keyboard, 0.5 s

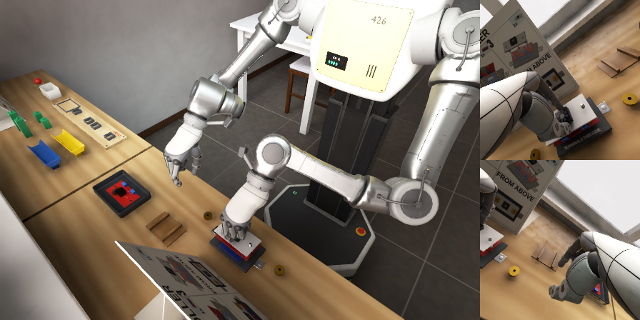R -150 573 555, -1 100 -3, -67 -3 -75, 24, tips 14 23 134, 16 79 135, 7 47 80, -11 43 71. L -11 618 405, -1 100 -1, 65 2 76, 16, tips 15 -27 134, 16 -70 136, 7 -49 67, -11 -47 61. Base. Camera 690, 0 68 74, 100 0 0

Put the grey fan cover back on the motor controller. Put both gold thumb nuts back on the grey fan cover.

R> x1 L> z12 thumb -1 8 0 index 0 -11 -1 middle 0 1 3 ring 0 2 4
